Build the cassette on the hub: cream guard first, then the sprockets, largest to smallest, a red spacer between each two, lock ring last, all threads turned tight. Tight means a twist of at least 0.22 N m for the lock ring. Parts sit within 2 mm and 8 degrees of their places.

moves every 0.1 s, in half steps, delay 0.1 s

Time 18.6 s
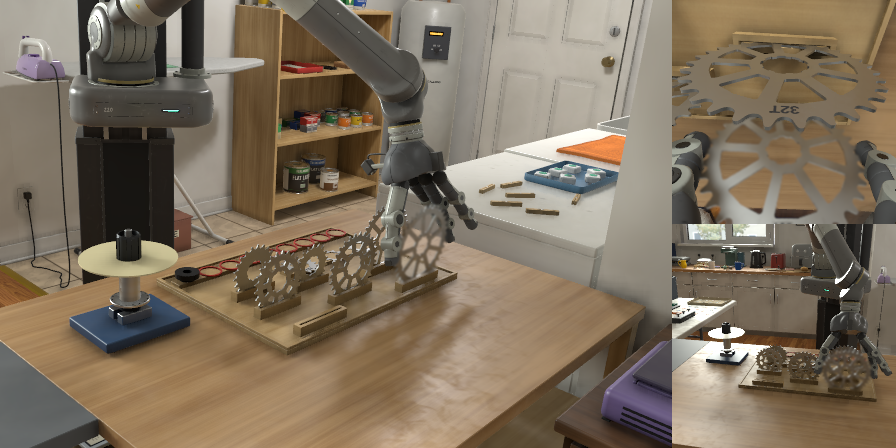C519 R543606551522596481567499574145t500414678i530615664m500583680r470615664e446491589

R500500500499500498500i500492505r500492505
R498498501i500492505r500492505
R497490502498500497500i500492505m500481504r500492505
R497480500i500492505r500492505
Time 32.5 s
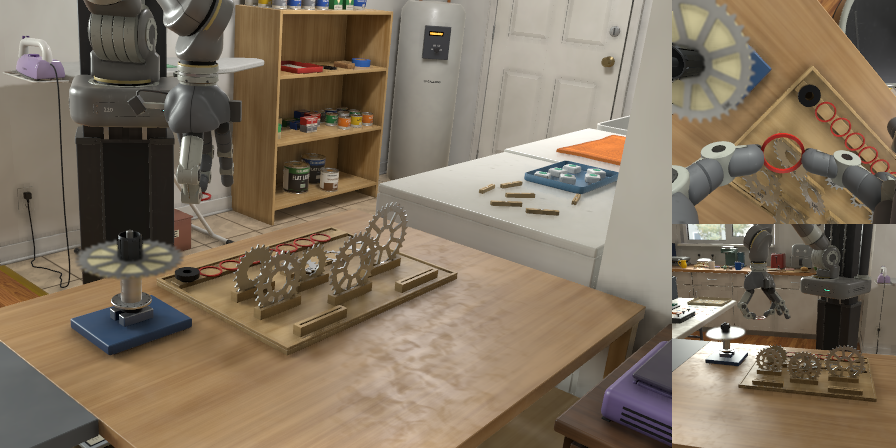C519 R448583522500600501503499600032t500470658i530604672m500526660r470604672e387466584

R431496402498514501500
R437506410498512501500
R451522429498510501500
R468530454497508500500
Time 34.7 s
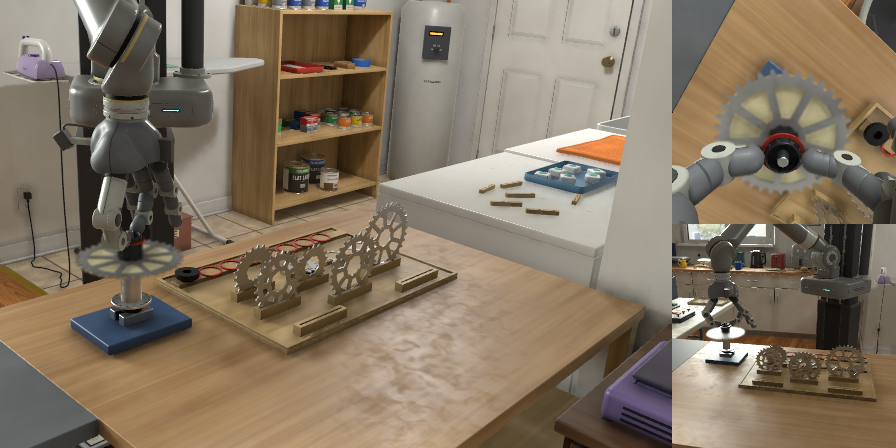C519 R430594497500600501515499599032t500470658i530604672m500526660r470604672e383481572

R500524500
R500520500
R500512500i500499500m500497499r500499500
R500504500
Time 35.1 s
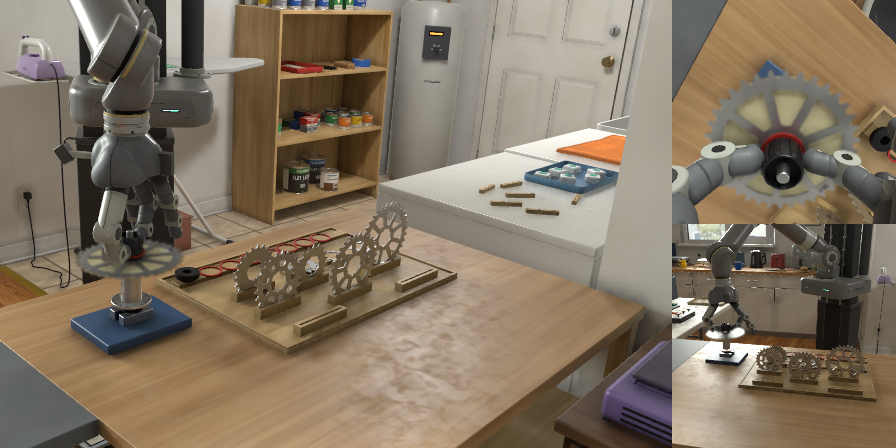C519 R430598497500600501515499599032t500470658i530604672m500526660r470604672e383483570

hold
hold
R500502500i500499501r500499501
Rt500501499m500498499
R500504500t500499500i500499500m500501500r500499500
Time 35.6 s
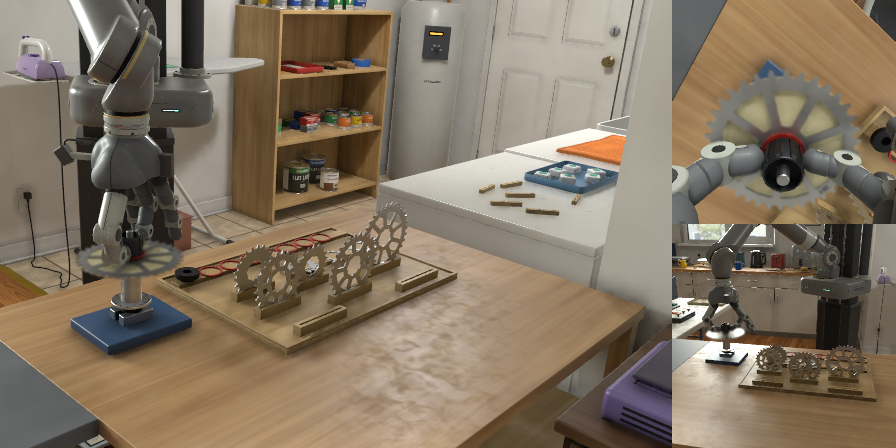C519 R430598497500600501515499599032t500470658i530603672m500526660r470603672e383484570

R500502500t500498500i500500499m500502500r500500499
R500492500t500496500i500501499m500503500r500501499
R500476500t500495501m500505500
R502454503t500495500i500508496m500506500r500508496
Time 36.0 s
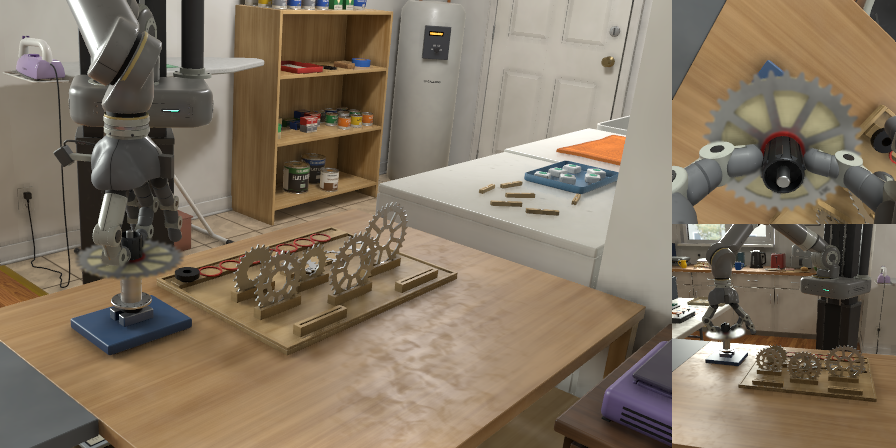C519 R430598497500600501515499599035t500469658i530602672m500528660r470602672e383484570

R509436506500502497500i500512493r500512493
R528430519500506497500i500514491r500514491
R553434534498510497500t500499500i500513490r500513490
R578446553497514495500i500510492r500510492
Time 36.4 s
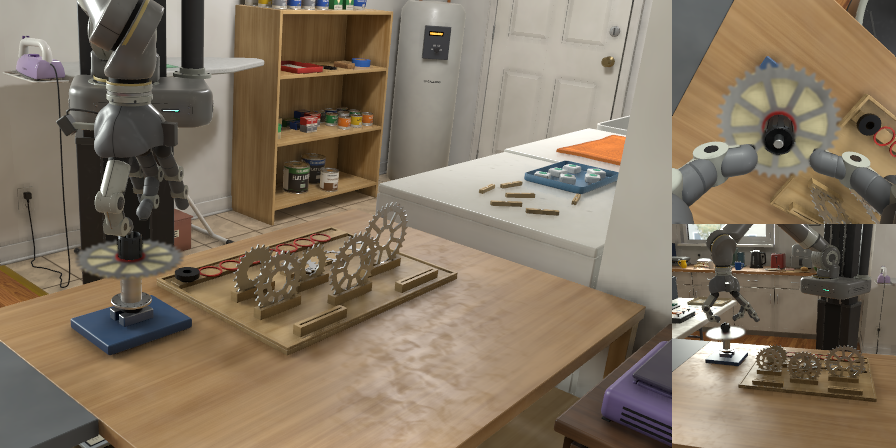C519 R433586498502600501517499599045t500464658i530613666m500533660r470613666e384477575

R596460565497518492500i500507494r500507494
R604472569497518492500
R605478570497516492500i500502498r500502498e528474527
R606484572497516492500
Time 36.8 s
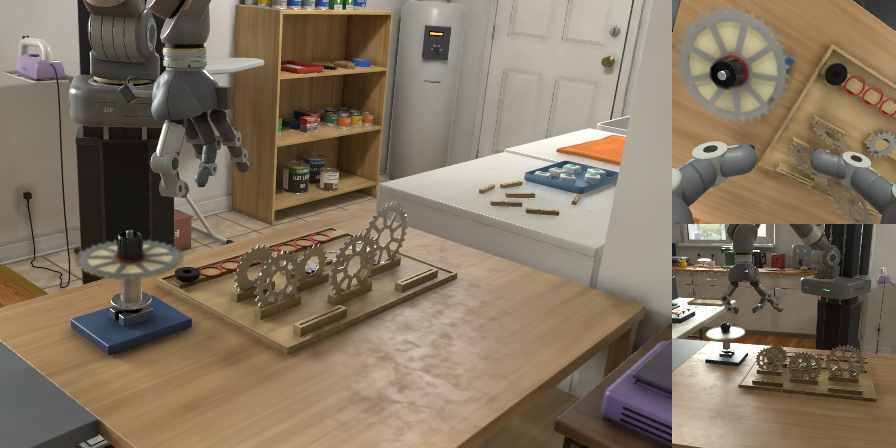C519 R453576511506600497529501596046t500464658i530623658m500534660r470623658e390468582

R605488570496516491500
R606490572498516490500i500501500r500501500
R608492574499518491500
R605494570497518492500
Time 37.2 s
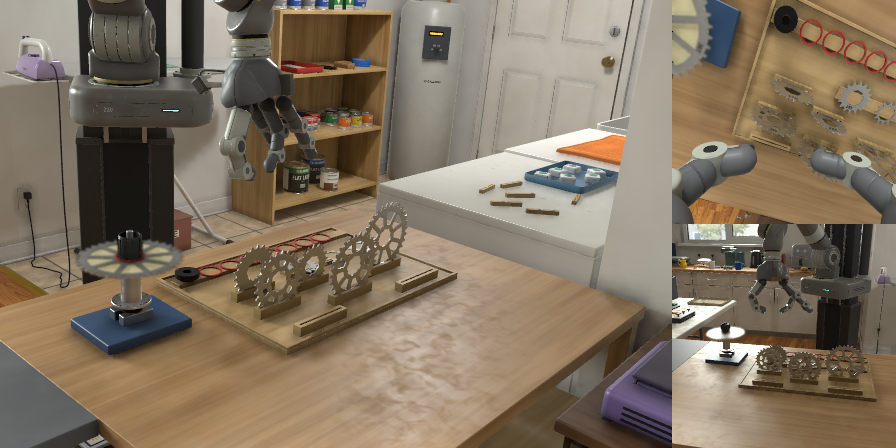C519 R476574527512599493541501591046t500464658i530625657m500534660r470625657e398464588

R606500572496516491500
R606502572496516491500
R606504572496516491500
R606512572496516491500
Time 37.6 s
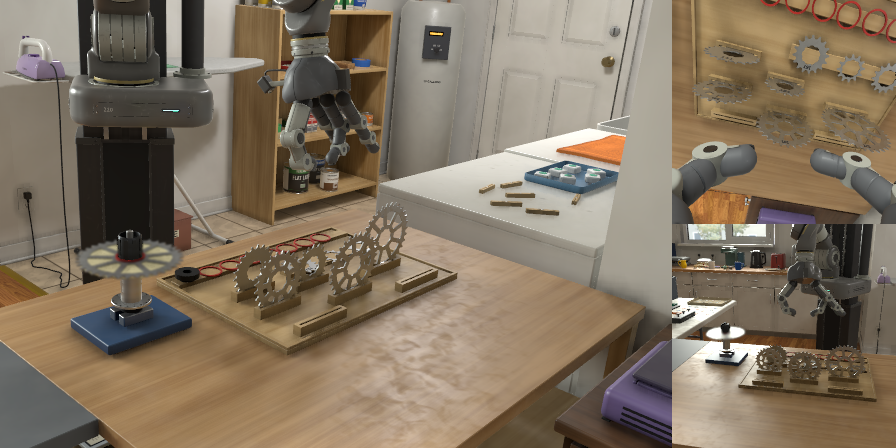C519 R500573543516598489553501585046t500464658i530625657m500534660r470625657e411462593

R602520570496516491500
R590532562497516492500
R572542550495514493500
R546540531497508495500
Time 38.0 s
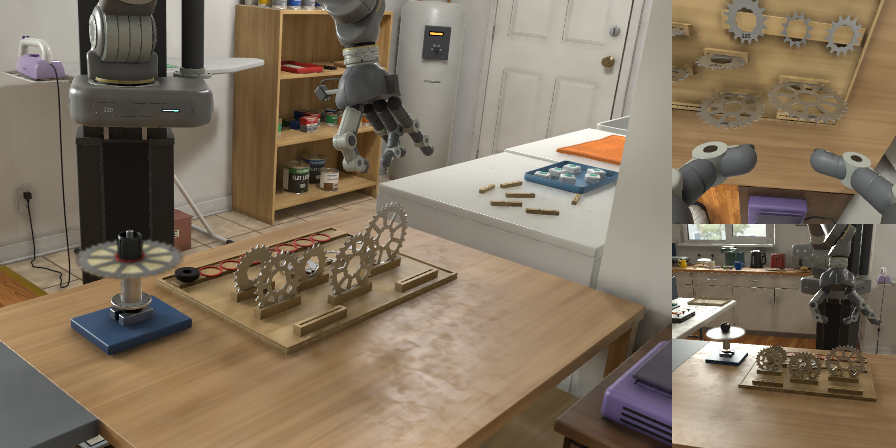C519 R522578558520597484564500577046t500464658i530625657m500534660r470625657e426465597

R520530515499504496500
R504514502
hold
hold
